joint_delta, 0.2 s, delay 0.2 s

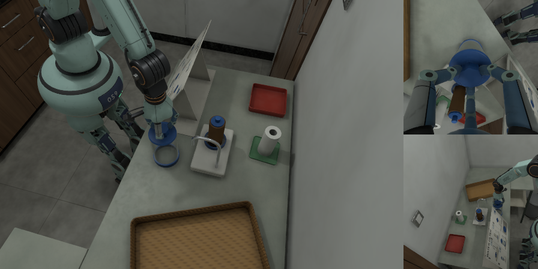R joints 18 23 113 2 39 -136, 423 -140 183, 0 0 -100, -45 90 0, 37, tips 0 -27 146, 22 13 145, -23 13 146. Torso joints 316. Base. Camera 713 -509 828, -21 52 -83, 91 41 3

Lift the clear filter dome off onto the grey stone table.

R499500500500499502518t500489500i510506500m490506500 B500500500
